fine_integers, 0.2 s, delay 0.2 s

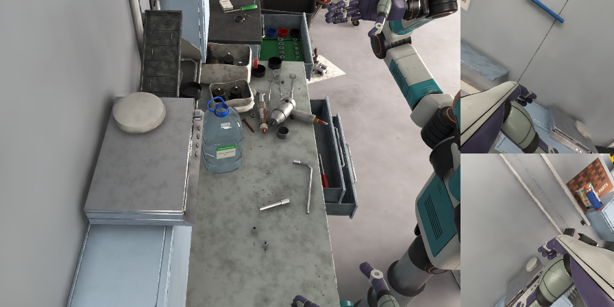R 328 -268 304, 69 70 -18, 71 -70 2, 93, tips 15 -10 122, 21 103 119, 4 105 123, -13 105 119, -28 101 98. L 446 335 274, 43 -85 -31, -89 -45 0, 93, tips 15 10 122, 21 -103 119, 4 -105 123, -13 -106 119, -28 -102 98. Camera 595 555 841, 0 -63 -78, -100 -2 1
32822,-26848,30406,-19341,-8286,-16169,9310,1481,-970,12204,2128,10337,11907,393,10506,12291,-1256,10535,11947,-2837,10148,9843,44621,33450,27399,18158,-11253,13272,9310,1495,976,12200,2127,-10340,11906,395,-10490,12290,-1258,-10562,11937,-2838,-10150,9842

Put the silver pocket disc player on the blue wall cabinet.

34672,-26626,29944,-19528,-8266,-16110,9310,1481,-970,12204,2128,10337,11907,393,10506,12291,-1256,10535,11947,-2837,10148,9843,44673,33452,27357,18158,-11253,13272,9310,1495,976,12200,2127,-10340,11906,395,-10490,12290,-1258,-10562,11937,-2838,-10150,9842
